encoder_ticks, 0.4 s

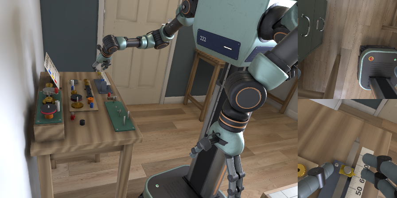R joints -8 48 101 11 -93 170, 391 -595 88, 2 -60 -80, -95 -25 16, 38, tips 0 -28 146, 12 28 147, -12 26 147. L joints -45 142 118 -70 28 -52, 411 361 167, 0 0 -100, 0 -100 0, 126, tips 0 75 145, 12 -74 147, -12 -74 147. Torso joints 748. Base. Camera 808 604 561, -50 -74 -45, -86 49 15
1954,2596,3197,2168,992,3979,38,0,-28,146,12,28,147,-12,26,147,1540,3658,3390,1254,2368,1458,126,0,75,145,12,-74,147,-12,-74,147,748,0,0,2048

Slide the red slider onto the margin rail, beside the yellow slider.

2045,2503,3224,2156,901,3898,37,0,-28,146,12,26,147,-12,27,147,1540,3658,3389,1255,2368,1456,126,0,75,145,12,-74,147,-12,-74,147,748,0,0,2048
